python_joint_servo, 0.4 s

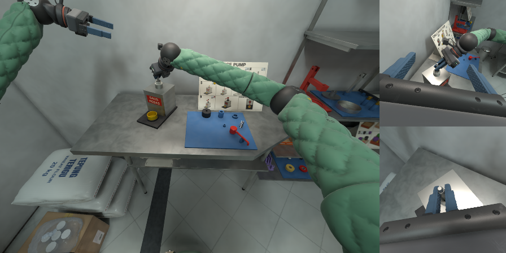R joints 82 15 -74 92 -124 63 35, 888 214 234, 54 50 -67, 68 -74 0, 11. L joints 68 60 -36 96 124 -67 136, 811 361 454, 33 -89 -32, -94 -31 -13, 110. Torso joints 636. Base. Camera 148 8 542, 74 2 -68, 4 -100 0
right.servo_j([1.436, 0.270, -1.288, 1.606, -2.157, 1.108, 0.609])
right.gripper.move(0.011)
left.servo_j([1.189, 1.050, -0.627, 1.679, 2.162, -1.165, 2.369])
left.gripper.move(0.110)
torso.move(0.636)
base.move(0.000, 0.000, 0.000)

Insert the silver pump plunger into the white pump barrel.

right.servo_j([1.436, 0.269, -1.289, 1.603, -2.155, 1.108, 0.607])
right.gripper.move(0.028)
left.servo_j([1.189, 1.050, -0.628, 1.678, 2.162, -1.165, 2.369])
